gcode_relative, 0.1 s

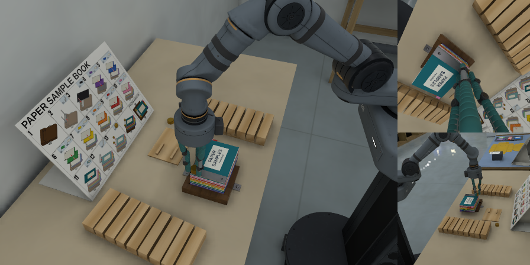R 604 131 93, 1 0 -100, 34 94 0, 23. Base. Camera 514 709 832, 9 -69 -72, -99 -13 0

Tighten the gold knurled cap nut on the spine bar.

G91 G1 X0.0 Y0.0 Z0.0 A0.0 B0.0 C-0.5 S15.8
